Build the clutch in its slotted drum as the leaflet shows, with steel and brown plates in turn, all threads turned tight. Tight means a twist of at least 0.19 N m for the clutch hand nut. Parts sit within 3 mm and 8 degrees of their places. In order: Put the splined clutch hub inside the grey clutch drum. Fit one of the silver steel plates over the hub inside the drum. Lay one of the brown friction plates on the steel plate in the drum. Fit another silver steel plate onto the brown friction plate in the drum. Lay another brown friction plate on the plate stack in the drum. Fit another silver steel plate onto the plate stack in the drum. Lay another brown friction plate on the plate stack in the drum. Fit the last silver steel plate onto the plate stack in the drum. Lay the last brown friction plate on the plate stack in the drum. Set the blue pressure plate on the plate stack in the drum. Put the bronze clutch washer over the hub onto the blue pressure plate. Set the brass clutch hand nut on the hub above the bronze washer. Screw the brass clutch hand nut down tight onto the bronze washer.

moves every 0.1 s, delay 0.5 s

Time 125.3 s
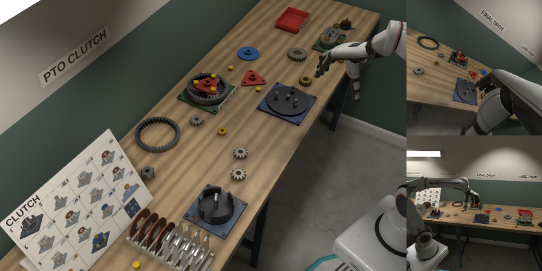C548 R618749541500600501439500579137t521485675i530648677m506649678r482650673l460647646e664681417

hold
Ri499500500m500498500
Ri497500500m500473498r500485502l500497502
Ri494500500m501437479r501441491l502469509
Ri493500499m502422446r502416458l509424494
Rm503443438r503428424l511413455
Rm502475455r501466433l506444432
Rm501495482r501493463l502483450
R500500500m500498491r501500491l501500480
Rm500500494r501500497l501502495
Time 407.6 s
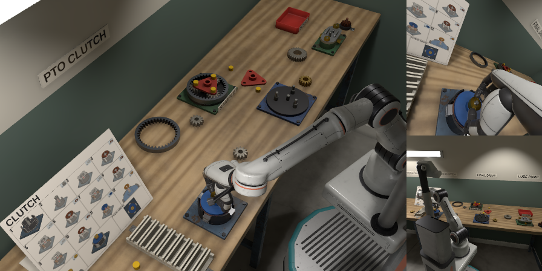C548 R512797458498600502455497589017t524539654i525591656m509564589r485561579l469559572e622712475

R502500501500517500500
R501500500500521500500
R501500500500521500500
R500500500500520500500
R499500500500518499500
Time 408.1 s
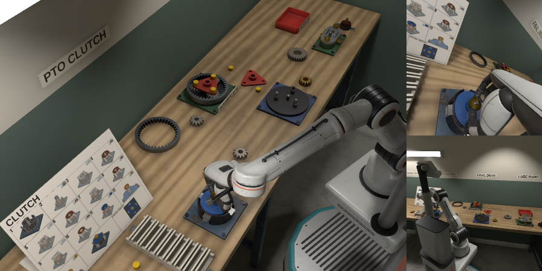C548 R512797458499600503457497590017t524539654i525591656m509564589r485561579l469559572e622712475

R501500500500511499500
R502500501500505499500
hold
hold
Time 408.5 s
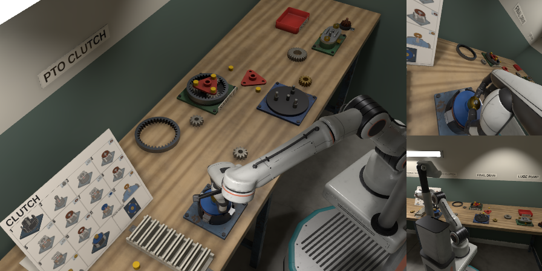C548 R512796458499600503485497599017t525539653i525591656m509564589r485561579l469559572e615718471

hold
R501500500500509500500
R501500500500518500500
R501500500500521500500
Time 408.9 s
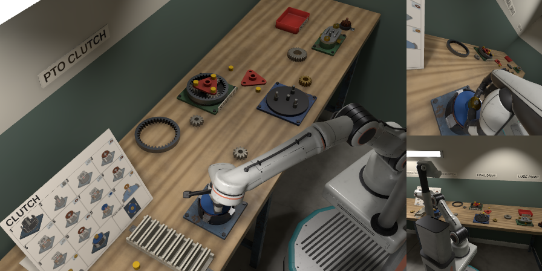C548 R512797458500600503499497600017t526539653i525591656m509564589r485561579l469559572e610724469

R501500500500520500500
R501501500500514500500
R500500501500506500500
hold
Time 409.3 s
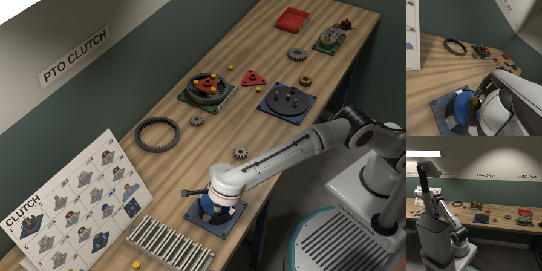C548 R512796458501600503507497600017t525539653i525591656m509564589r485561579l469559572e608726468

Rt502514496
hold
hold
R501500501500499500500t501507498i501492497
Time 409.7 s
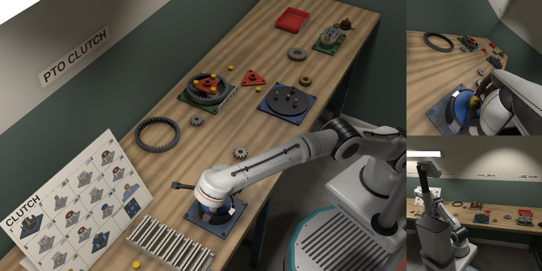C548 R512796458501600503530497595017t525540653i524592656m509564589r485561579l469559572e601736466

R501500501500497500500t500500499i500499500l500500501
R501500501500496500500t500499500i500501500l500500501
R501500501500494500500t500499500i500501500l501500500
R501499502500486500500t500498500i500502500l501500500
R501498502500478500500t500497501i500502500
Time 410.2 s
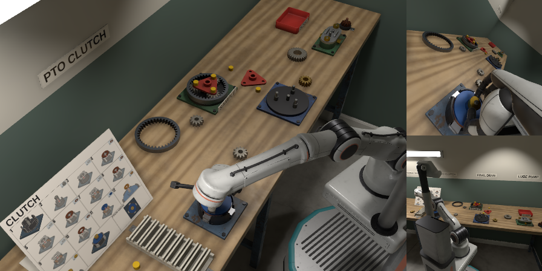C548 R512796458501600503530497595017t526540654i524592656m509564589r485561579l469559572e600737466

R501498501500472501500t498494502i499507499m500499506r500498505l501497503
R501498501499467501500t497494502m500498510l500498503
R501497501499464501500t497497500i499504500m500497511r500497510l501497508
R500497501500462501500t499501499m499500509r500499506l501499504
